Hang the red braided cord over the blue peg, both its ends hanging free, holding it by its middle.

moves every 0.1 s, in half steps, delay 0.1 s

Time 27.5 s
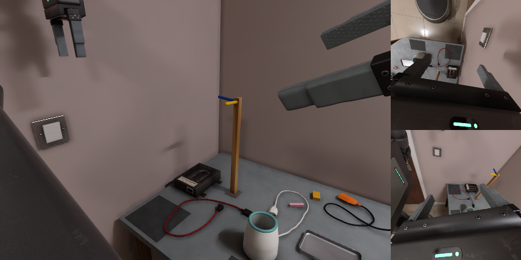C521 R529506311445540573560458568110e598523228 L425505392500600500429500571110e442443326

hold
B499500495
B496500483
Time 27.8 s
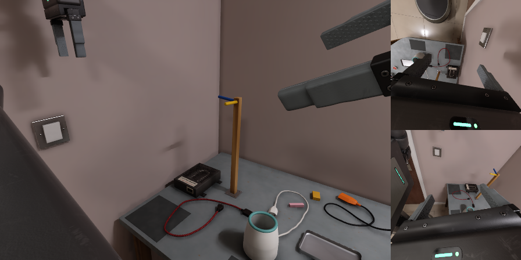C521 R529506311445540573560458568110e598523228 L425505392500600500429500571110e442443326

B491500467
L501498496 B487501451
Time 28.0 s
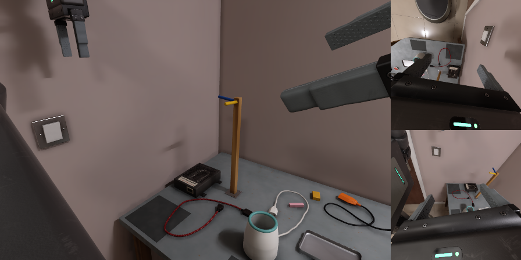C521 R530506308447540575562459566110e597523225 L428505393500600500431500573110e442443326

R500498490 B484501439
B482501430
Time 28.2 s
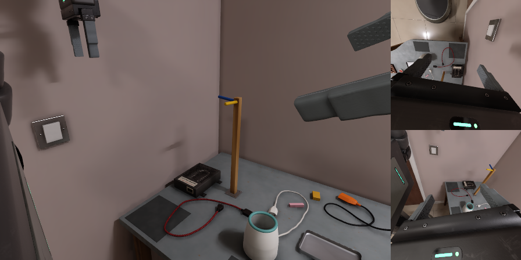C521 R531506300453540579567459561110e593523214 L436505392500600500437500578110e445443324

L502498498 B481501427
R498500500 B482501427
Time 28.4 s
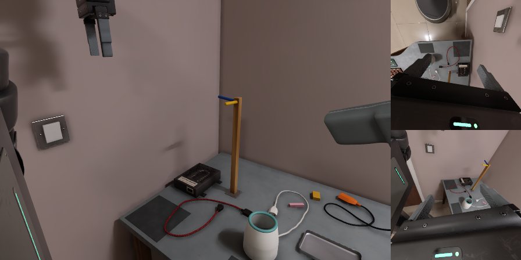C521 R532506287461540583573458554110e585523197 L446505389500600500445500584110e448443322

B483501433
B485501442
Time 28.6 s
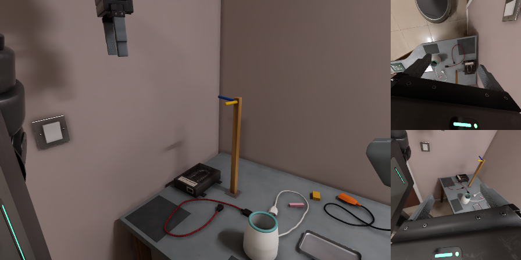C521 R531506276470540587578458546110e574523180 L457505385500600500454500589110e451443319

L498502502 B488501455
B493500472
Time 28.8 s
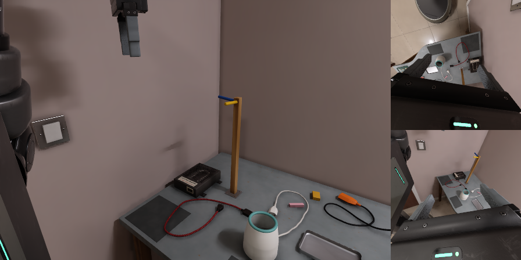C521 R529506267477540589582458540110e564523166 L465505382500600500461500592110e454443316

R501500506 L499502504
L499502506
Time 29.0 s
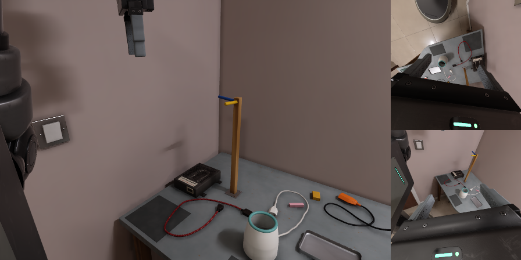C521 R528506262480540590583458537110e558523160 L467505380500600501465500594110e456444314

hold
R501500504
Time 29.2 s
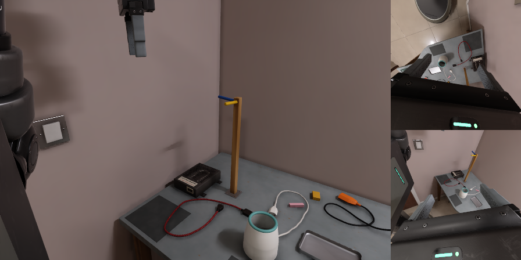C521 R529506264480540589583458537110e558523160 L467505381500600500465500593110e456443314

hold
hold
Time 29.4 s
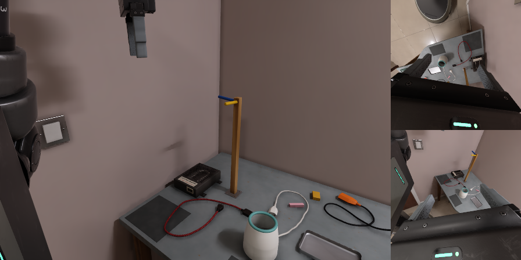C521 R529506264480540589583459537110e558523160 L467505381500600500464500593110e456443314

hold
hold
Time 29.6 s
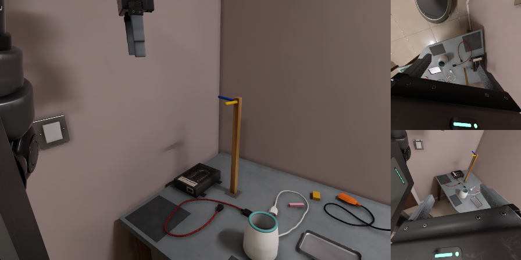C521 R529506264480540589583458537110e558523160 L467505380500600500464500593110e455443314

hold
hold
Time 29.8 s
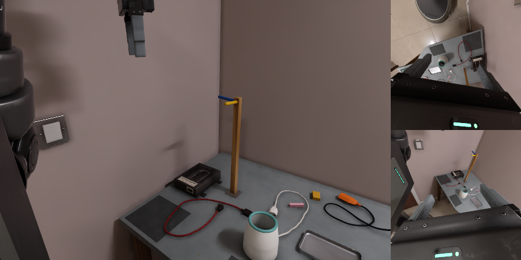C521 R529506264480540589583458537110e558523160 L467505381500600500464500593110e455443314

hold
L500500500500500500460
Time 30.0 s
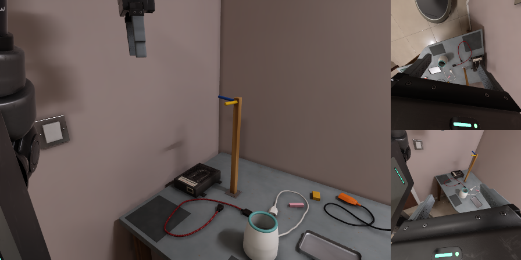C521 R529506264480540589583458537110e558523160 L467505381500600500464500593110e455443314

L504506509502506500460
L511516524502512498460
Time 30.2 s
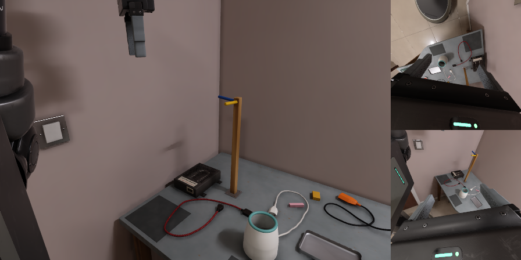C521 R529506264480540589583458537110e558523160 L467505381500600500464500593102e455443314

L518532543506522497460
L526548562507532495460
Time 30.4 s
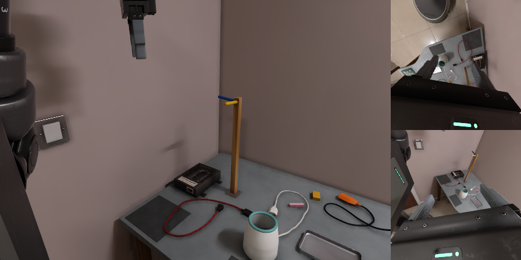C521 R529506264480540589583458537110e558523160 L468507383501600501469499595073e457444315

L531570580511544494464
L535586591515554493500
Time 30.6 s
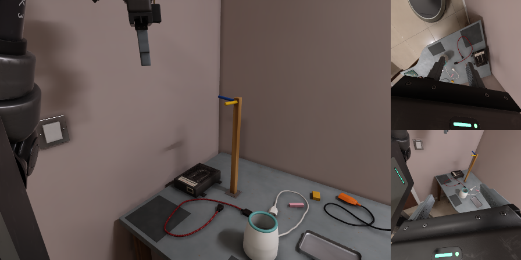C521 R529506264480540589583458537110e558523160 L471511390503600503480497598044e462446319

L537600597519562494500
L534610595524568496500
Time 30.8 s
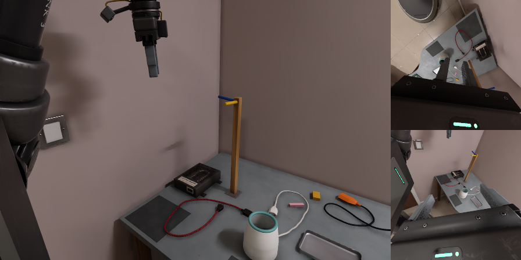C521 R529506264480540589583458537110e558523160 L474520398506600507498493600030e468449325

L529616588526572497500
L523618579527572501500
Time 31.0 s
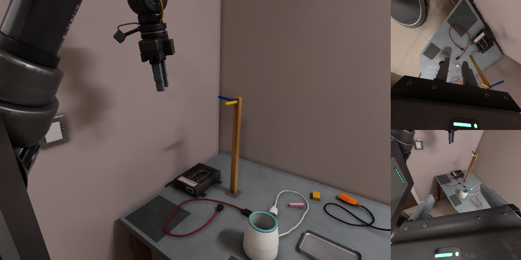C521 R529506264480540589583458537110e558523160 L478530407510599513520486597030e476454333

L517618570529570503500e559564564
L513618561530568507500e554566561
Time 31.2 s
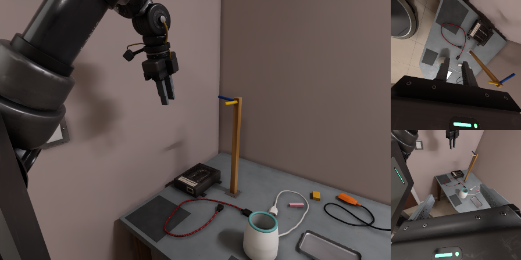C521 R529506264480540589583458537110e558523160 L480544416513597520547476585030e485463343

L508620553532568508500e551570557
L505620548533568512500e550578560
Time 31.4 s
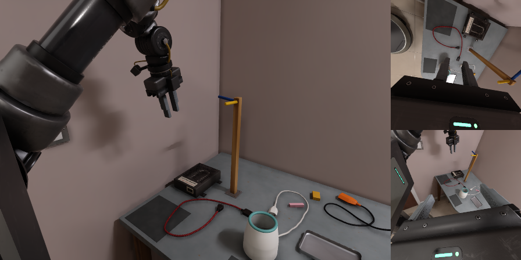C521 R529506264480540589583458537110e558523160 L481553420515596524560472574030e487466345

L502622542533566514500
L499622539534566516500
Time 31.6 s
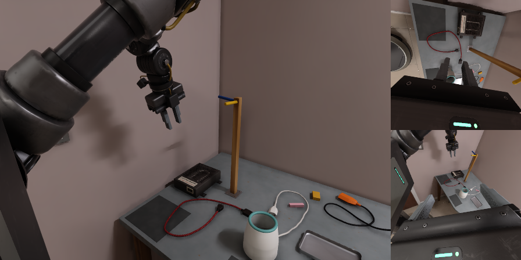C521 R529506264480540589583458537110e558523160 L481564425518594530576467556030e492473351

L494626534534564520500
L491632530535564524500
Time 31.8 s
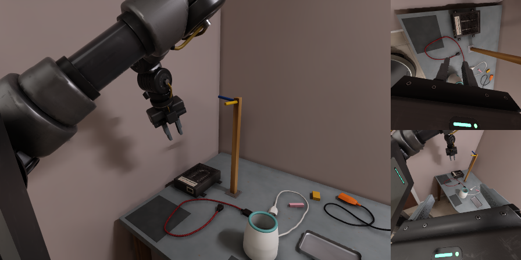C521 R529506264480540589583458537110e558523160 L481575428520591536588467535030e496481357

L488638525535560526500e538626550
L485644519533558526500
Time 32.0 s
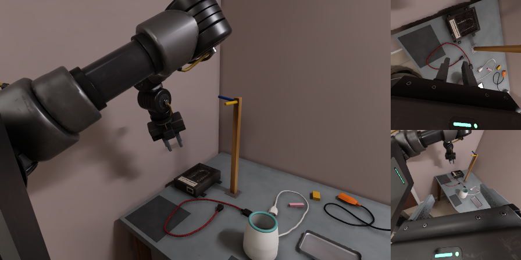C521 R529506264480540589583458537110e558523160 L480588431520588542595472513030e501492362

L484648513531552527500
L481648508529546525500
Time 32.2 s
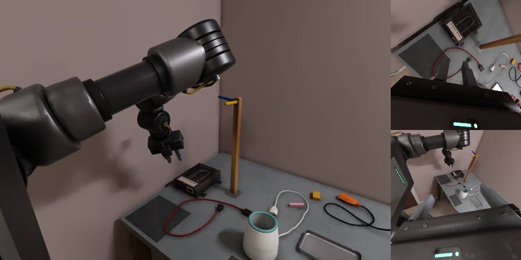C521 R529506264480540589583458537110e558523160 L479601433521585548598480492030e504504367

L482646501524538522500
L483636497520530519500e517660483
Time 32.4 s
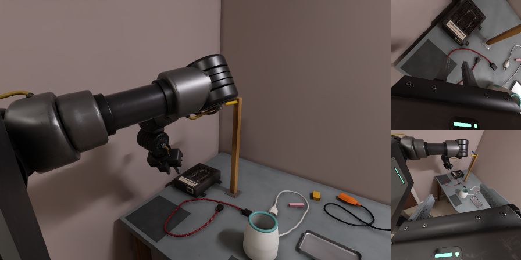C521 R529506264480540589583458537110e558523160 L477615434521582552597490477030e507520369

L486620492514520512500e508636476
L488608488509510506500e503612473
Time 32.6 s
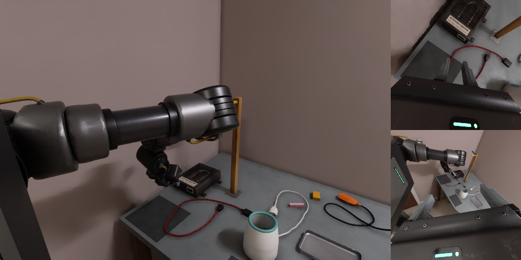C521 R529506264480540589583458537110e558523160 L476628434521581555595497468030e508535368

L490586488505504503500
L493570487
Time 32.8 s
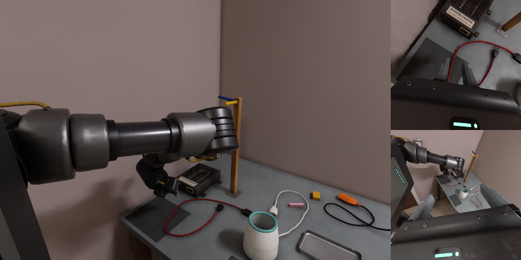C521 R529506264480540589583458537110e558523160 L475637433521580557594500465030e508546366

L494548491500500500500
L497532494
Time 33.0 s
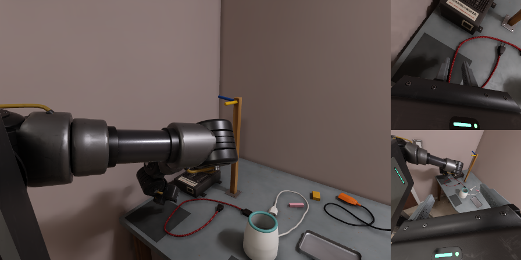C521 R529506264480540589583458537110e558523160 L474644432521580557594500465030e508552364

L498516498
hold
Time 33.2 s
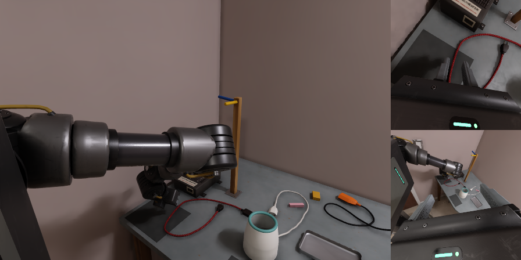C521 R529506264480540589583458537110e558523160 L474646432522580557594500465030e508555363

hold
hold
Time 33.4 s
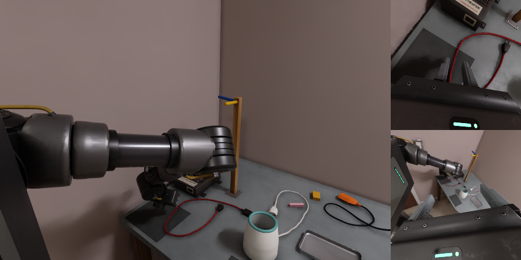C521 R529506264480540589583458537110e558523160 L474647431522580557594500465030e508556363

L503508504
L504520509e498526490
L503534514e495546483
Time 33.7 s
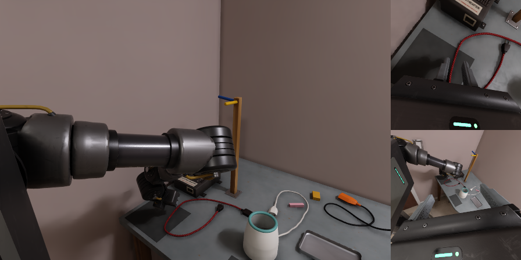C521 R529506264480540589583458537110e558523160 L474647432521580557594500465030e508556363

L503540514e491548485
L502540512e490538492
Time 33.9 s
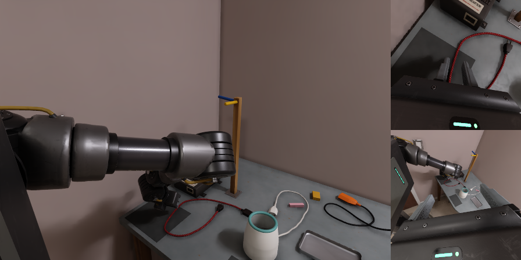C521 R529506264480540589583458537110e558523160 L474650433521580557594500465030e507560362

L501536508e492536489
L501532504e493536485
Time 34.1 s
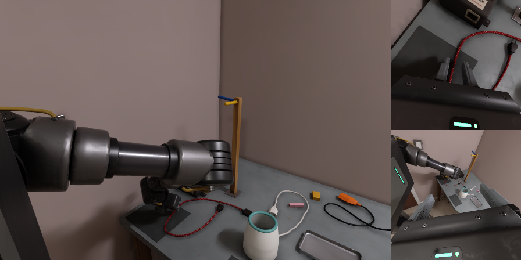C521 R529506264480540589583458537110e558523160 L474654434521580556594500465030e506564361

L500526502e495534483
L500518502
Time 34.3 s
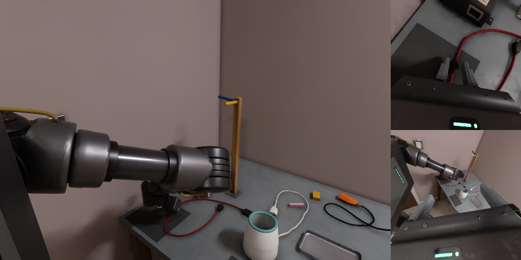C521 R529506264480540589583458537110e558523160 L474657435521580556594500465030e505568360

L498514500
hold
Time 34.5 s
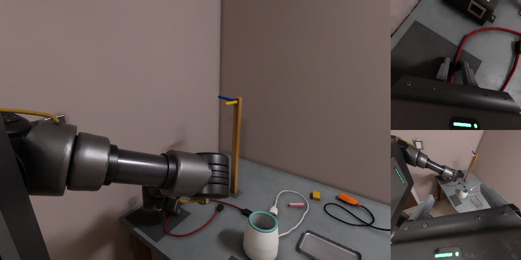C521 R529506264480540589583458537110e558523160 L474659435521580556594500465030e505570358

hold
hold
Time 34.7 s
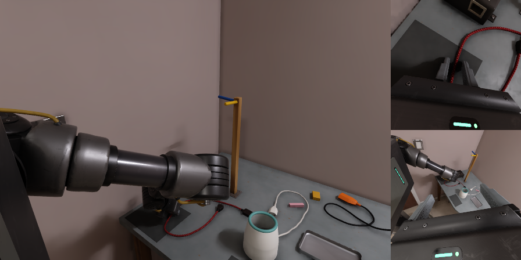C521 R529506264480540589583458537110e558523160 L474659435522579557594500465030e505571358

hold
L500504500500500500470
